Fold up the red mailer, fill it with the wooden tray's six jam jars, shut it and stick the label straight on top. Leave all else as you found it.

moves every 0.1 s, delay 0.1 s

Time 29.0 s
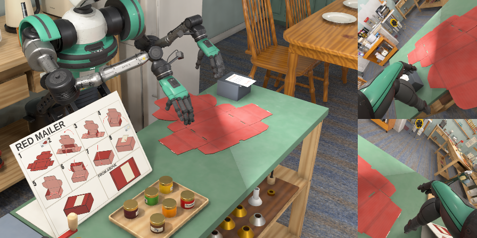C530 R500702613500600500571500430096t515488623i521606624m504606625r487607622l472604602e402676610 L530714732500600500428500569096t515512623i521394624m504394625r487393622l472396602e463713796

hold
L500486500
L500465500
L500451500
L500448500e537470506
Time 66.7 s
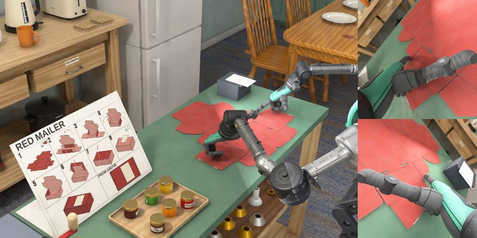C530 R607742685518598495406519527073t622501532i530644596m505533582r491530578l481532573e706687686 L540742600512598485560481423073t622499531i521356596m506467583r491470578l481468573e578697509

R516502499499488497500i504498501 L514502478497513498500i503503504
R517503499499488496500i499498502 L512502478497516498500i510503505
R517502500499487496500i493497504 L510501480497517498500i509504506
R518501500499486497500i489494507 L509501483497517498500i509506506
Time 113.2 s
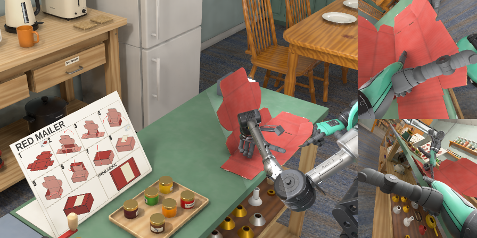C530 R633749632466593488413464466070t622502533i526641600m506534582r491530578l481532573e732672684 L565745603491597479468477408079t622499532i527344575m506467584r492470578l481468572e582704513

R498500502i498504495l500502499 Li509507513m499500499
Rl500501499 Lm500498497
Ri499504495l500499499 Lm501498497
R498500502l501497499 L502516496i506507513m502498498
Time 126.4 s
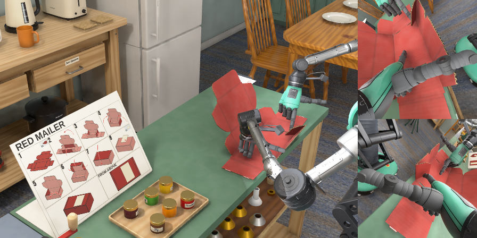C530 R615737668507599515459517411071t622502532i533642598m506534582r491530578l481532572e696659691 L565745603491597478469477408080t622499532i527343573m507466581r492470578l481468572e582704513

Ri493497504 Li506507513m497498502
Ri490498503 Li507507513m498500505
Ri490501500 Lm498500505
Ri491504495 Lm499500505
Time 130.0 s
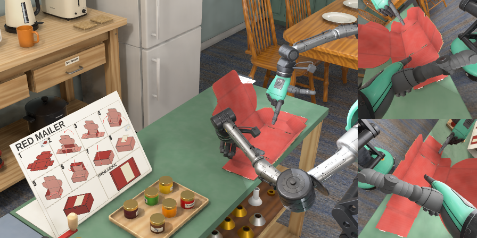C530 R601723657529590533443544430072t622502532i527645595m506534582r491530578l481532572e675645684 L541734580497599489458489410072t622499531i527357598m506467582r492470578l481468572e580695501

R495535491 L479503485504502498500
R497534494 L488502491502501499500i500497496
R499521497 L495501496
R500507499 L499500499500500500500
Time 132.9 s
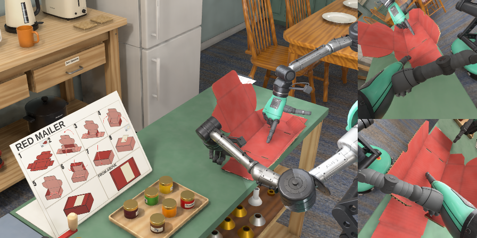C530 R600738655525592531442540429075t622502532i528650587m506534582r491530578l481532572e672654684 L537735577498600492456492410072t622499531i527357597m506467582r492470578l481468572e580695501

R501506499i498492511
R501508500i498492511
R502509500i498491511
R502509501i498491511
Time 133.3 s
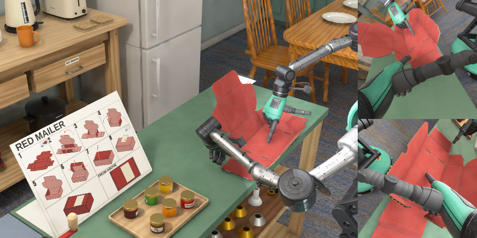C530 R599737654525592530442539429074t622502532i527649590m506534582r491530578l481532572e672654684 L537734577498600492456492410072t622499531i527357597m506467582r492470578l481468572e580695501

R502509501i498491511
R502510501i499491511
hold
hold
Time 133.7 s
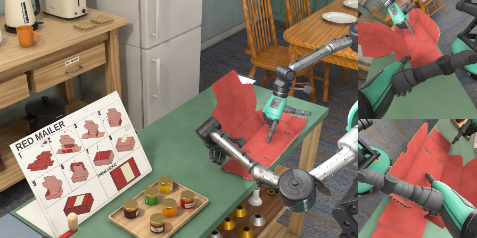C530 R599738654524593529441538428074t622502532i528649590m506534582r491530578l481532572e673655684 L537734577498600492456492410072t622499531i527357597m506467582r492470578l481468572e580695501

hold
Ri498491511
hold
R502510501
hold
hold
Ri497491511
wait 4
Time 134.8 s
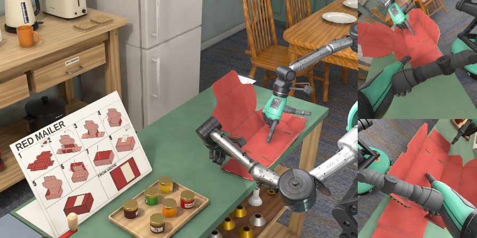C530 R599738654524593529441537428074t622502532i527648590m506534582r491530578l481532572e673655684 L537734577498600492456492410072t622499531i527357597m506467582r492470578l481468572e580695501

hold
L498501500
hold
L498501501
Ri498491511
hold
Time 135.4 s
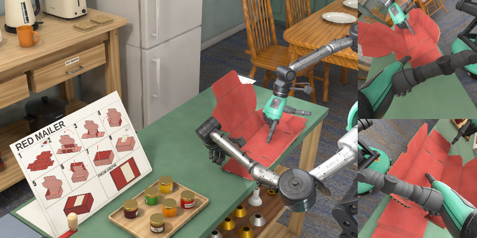C530 R599738654524593529441537428074t622502532i527648590m506534582r491530578l481532572e673655684 L537735577498600492456492410072t622499531i527357597m506467582r492470578l481468572e580695501

L497501501
L489504505503500499500
L479507510507500497500
Ri499491511 L475510514508499497500
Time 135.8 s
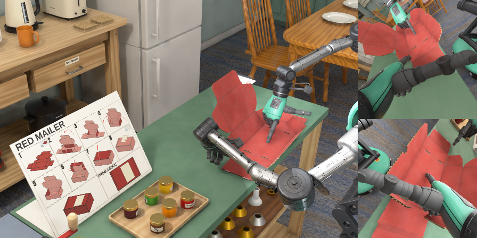C530 R599738654524593529441537428074t622502532i527648590m506534582r491530578l481532572e673655684 L533736579500600497456497410072t622499531i527357597m506467582r492470578l481468572e579696505

L477512518507498498500
L482515521505498499500
R503510501i498491511 L489516523504499499500
L499515524503500499500
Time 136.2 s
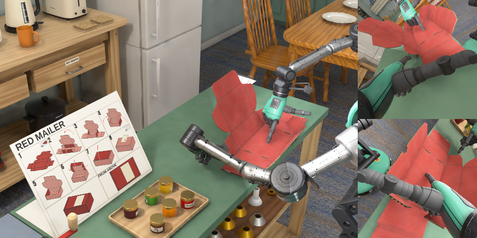C530 R599738654524593529441537428074t622502532i528649590m506534582r491530578l481532572e673655684 L525742589503600506458507409072t622499531i527357597m506467582r492470578l481468572e577698516

Ri497491511 L507513522502501499500
L513509518502502500500
L516505512501502500500
L515500505500502500500
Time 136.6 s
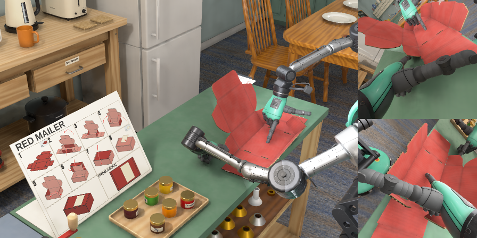C530 R599738654524593529441537428074t622502532i527649590m506534582r491530578l481532572e673655684 L530745596504600508456509411072t622499531i527357597m506467582r492470578l481468572e578701519

L513496498500502500500
Ri498491511 L512493494
L512492492499501500500i501499499
Ri499491511 L511493491498501501500e502496484
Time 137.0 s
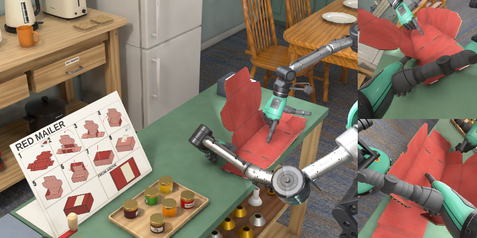C530 R599738654524593529441537428074t622502532i527649590m506534582r491530578l481532572e673655684 L536742594503600507455508411072t622499531i526357597m506467582r492470578l481468572e580702513

L512496492498501501500i502499499e502496484
L514497495498500500500
L517498497498499500500i503499499
L520498501498499501500i504499499
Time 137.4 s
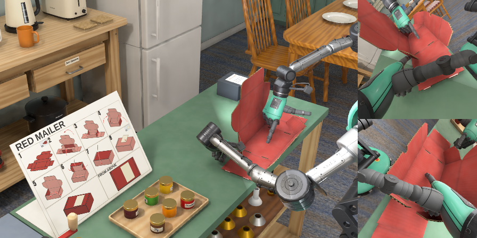C530 R599738654524593529441537428074t622502532i528649590m506534582r491530578l481532572e673655684 L542741591502600504455504411073t622499531i526356597m506467582r492470578l481468572e581701507

L522498505497498501500i505500499
Ri498491511 L521499510496497501500i505500499
L519498515497496501500i503499497
L515499516497496501500i500499498
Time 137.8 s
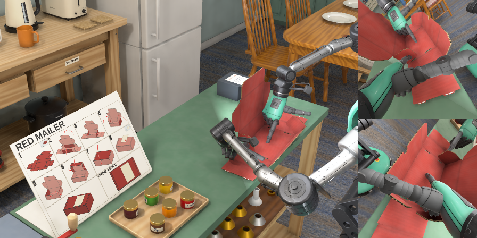C530 R599738654524593529441537428074t622502532i527649590m506534582r491530578l481532572e673655684 L551740595500600499460499409072t622499531i530357597m506467582r492470578l481468572e582701505

L511499514496495502500i496499499
L506498512496495502500i492501502
L504498509497496501500i490503504
L501500505i492503504
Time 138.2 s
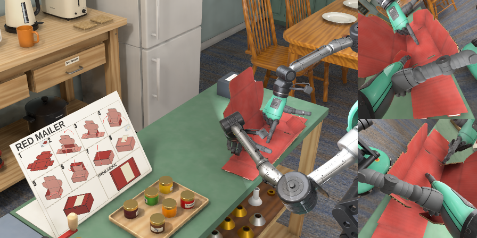C530 R599738654524593529441537428074t622502532i527649590m506534582r491530578l481532572e673655684 L555739600498600494466494406072t622499531i523357597m506467582r492470578l481468572e582702508

L499501502499499500500i497504505
Li504501502
Ri499491511 Li510498498
Li510496494
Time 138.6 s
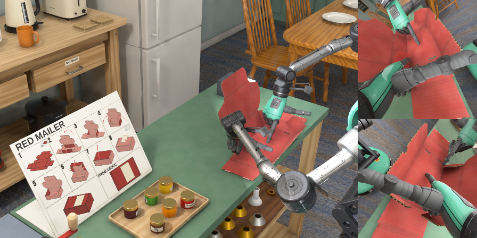C530 R599738654524593529441537428074t622502532i527649590m506534582r491530578l481532572e673655684 L555739600498600493467493406071t622499531i525359601m506467582r492470578l481468572e582702508

Li510497495
L499499500i506497495
L497488499499504500500i500497495
L494474497499508501500i491497497
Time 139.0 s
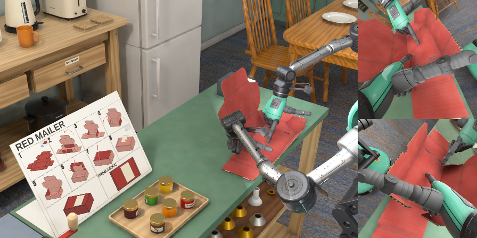C530 R599738654524593529441537428074t622502532i528649590m506534582r491530578l481532572e673655684 L554735599497600493463492407073t622499531i533355594m506467582r492470578l481468572e581701508

L495468494498509501500i490499500
L498470490498507500500i490502503
Ri498491511 L503475485499504500500i496503504
L507479480499502500500i501502502
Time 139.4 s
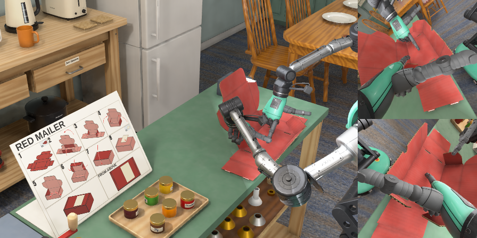C530 R599738654524593529441537428074t622502532i528649589m506534582r491530578l481532572e673655684 L554724595495600492455491411073t622499531i522356596m506467582r492470578l481468572e578696508

L514487474i504501501
Ri497491511 L519494468499501500500
R502510501 L524499463
L528503459
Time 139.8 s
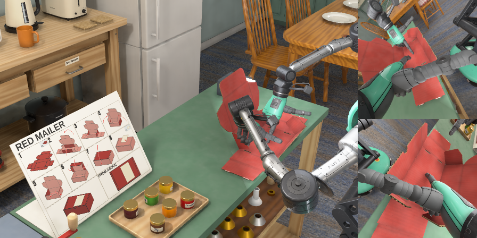C530 R599738654524593529441537428074t622502532i527649589m506534582r491530578l481532572e673655684 L562720582494599491454489412072t622499531i526357597m506467582r492470578l481468572e582691493

L527507461
L523510466500500498500e518446455
Ri498491511 L519515474e511430469
Ri499491511 L514521481e503425487
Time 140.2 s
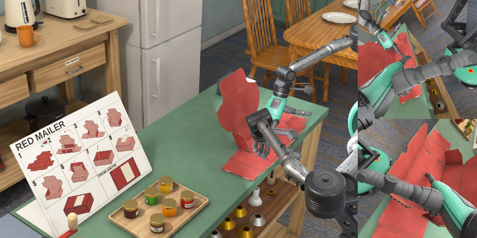C530 R599738654524593529441537428074t622502532i527649590m506534582r491530578l481532572e673655684 L574725567495599491454490412072t622499531i526357597m506467582r492470578l481468572e590669474

L508526488
L502528494501500499500
Ri499491511 L499526500
R502510501i499491511 L496522505501501499500
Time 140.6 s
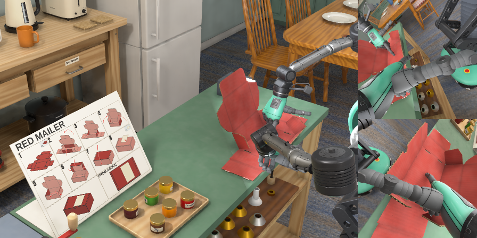C530 R599738654524593529441537428075t622502532i528649589m506534582r491530578l481532572e673655684 L576735564495600492454491412072t622499531i526357597m506467582r492470578l481468572e590662473

L493516509
Ri498491511 L491511512500501500500
Ri497492510 L488505512499502501500
L486501511
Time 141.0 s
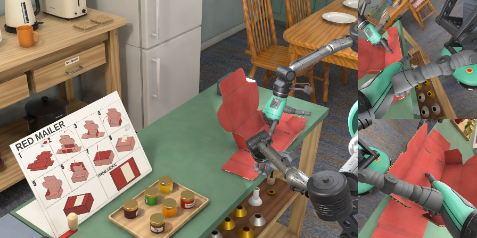C530 R599738654524593529441537428075t622502532i528649589m506534582r491530578l481532572e673655684 L573740568496600492452491413072t622499531i526357597m506467582r492470578l481468572e591681476

Ri496492510 L485497510499502500500
L484494510499503500500i500499500
Ri496492510 L484494510499503501500i500501501
R502510501 L484495511499502501500i500501501
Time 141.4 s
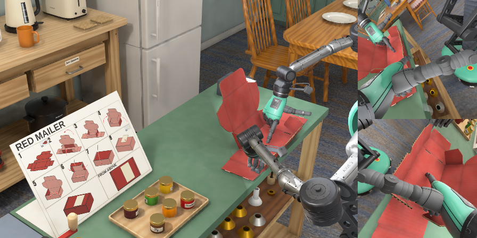C530 R599738654524593529441537428075t622502532i527649589m506534582r491530578l481532572e673655684 L566738572495599491449490415073t622499531i527356597m506467582r492470578l481468572e589689483

Ri497493509 L486497512499502501500i499501501
Ri498493509 L487499513499502501500i498499499
Ri499494509 L490500514499502500500i497498498
Ri500494508 L492500515499502500500i496497497
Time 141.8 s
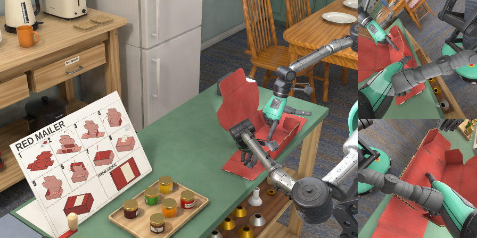C530 R599738654524593529441537428075t622502532i527650588m506534582r491530578l481532572e673655684 L562737577494599490446488417072t622499531i528358598m506467582r492470578l481468572e586694490

Ri500494509 L494500516499502501500i495497496
Ri500491511 L497500516499502501500i495497495
L499500515500502501500i497496495
L501500515500502500500i500496495
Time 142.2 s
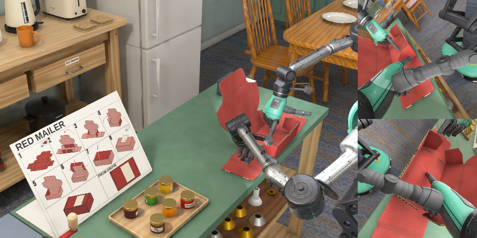C530 R599738654524593529441537428075t622502532i528649588m506534582r491530578l481532572e673655684 L560737584492599489442486419073t622499531i524355596m506467582r492470578l481468572e583697498

Ri498492511 L503500515499502500500i503496495
Ri497493509 L506501514499503501500i506497495
L507500514499503501500i507497495
R502510500i496492510 L507500512499503501500i506497495
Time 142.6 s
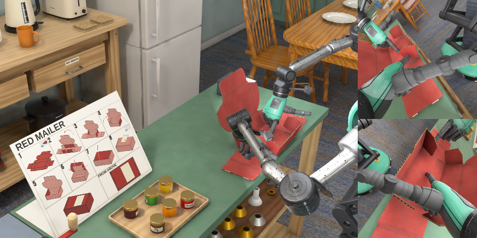C530 R599738654524593529441537428075t622502532i528650588m506534582r491530578l481532572e673655684 L563736590491599488439485422074t622499531i530353593m506467582r492470578l481468572e582699503

Ri496493509 L506500511499504501500i503497495
Ri496495508 L506501509498505501500i498496495
Ri497495507 L503501507499504501500i493497495
Ri497495507 L501501503i490498496
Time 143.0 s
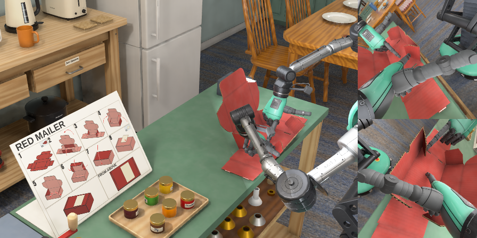C530 R599738655524593529441537428075t622502532i527650587m506534582r491530578l481532572e673655684 L565736593488598487435482426076t622499531i528350588m506467582r492470578l481468572e581700508

Ri498493510 Li490504505
Ri498493510 Li494509511
Ri499492510 Li502508511
Ri499491511 Li509508509
